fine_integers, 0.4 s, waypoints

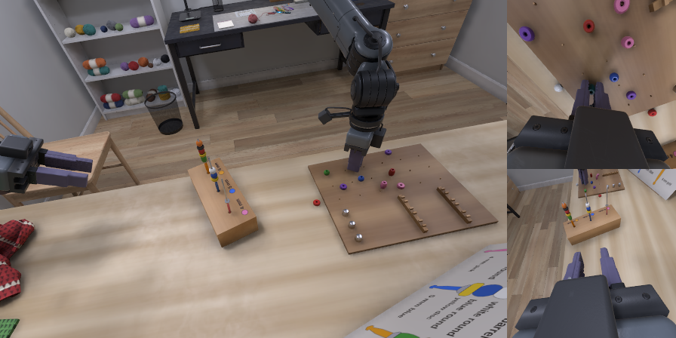R 211 -226 191, 6 85 -52, 100 -7 0, 30. L 250 358 27, 0 0 -100, 67 -74 0, 12. Base. Camera 648 17 512, -70 14 -70, 29 95 -10
21062,-22552,19113,-16715,-15544,-9366,3048,24958,35792,2734,-29297,-11245,-20,1171,0,0,0

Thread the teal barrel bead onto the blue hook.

21049,-22531,19113,-16714,-15542,-9366,3048,24824,33128,9860,-29701,-10327,-67,0,-3,-3,-1
